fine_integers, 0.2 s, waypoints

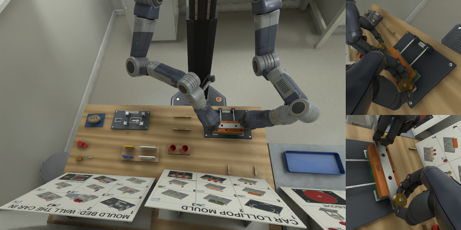R 458 39 890, 0 0 -100, 69 72 0, 20, tips 14 28 124, 24 64 125, 6 63 125, -10 43 56, -22 41 51. L 458 213 890, 0 0 -100, 24 97 0, 20, tips 15 -30 124, 24 -64 125, 6 -65 125, -10 -43 56, -22 -42 51. Base. Camera 805 -30 1647, -45 -12 -88, -7 99 -10
45833,3908,89035,-11762,-29128,-29,2024,1416,2835,12402,2421,6372,12531,645,6346,12509,-993,4280,5592,-2188,4136,5082,45781,21330,88980,-3862,-31147,47,1978,1526,-2956,12396,2429,-6355,12476,556,-6511,12462,-1046,-4287,5563,-2214,-4220,5068,0,0,0

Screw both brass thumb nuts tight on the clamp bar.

45917,3894,89151,-11751,-29140,-41,678,1416,3135,12402,2421,6172,12531,645,6246,12509,-1005,4302,5588,-2149,4139,5071,45908,21142,89103,-3911,-31169,53,646,1526,-3256,12396,2429,-6255,12476,556,-6311,12462,-1067,-4312,5528,-2177,-4216,5069,-7,8,3
